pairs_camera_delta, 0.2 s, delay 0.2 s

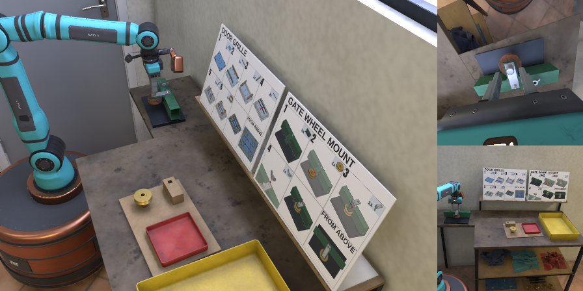R -267 -244 1814, 0 76 65, -33 -61 72, 38. Base. Camera 1123, 0 -76 -65

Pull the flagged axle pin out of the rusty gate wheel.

position x=+0 y=+5 z=+4 rotation rx=-0.2 ry=+0.0 rz=+0.0 | base forward=+0 left=+0 turn_left=+0.0
